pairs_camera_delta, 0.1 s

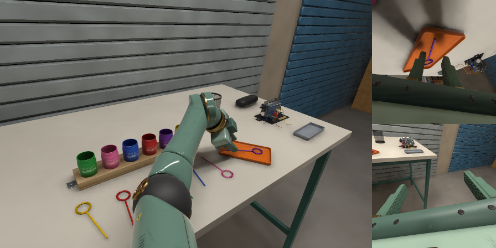R 727 191 292, -11 -35 93, 94 -34 -2, 110. L 155 63 698, 55 51 67, 2 -80 59, 31. Camera 407, 4 -89 -45

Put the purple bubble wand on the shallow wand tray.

R: position x=+0 y=+0 z=+0 | L: position x=-10 y=-29 z=-23 rotation rx=-0.1 ry=+0.4 rz=+0.1 grip=+8
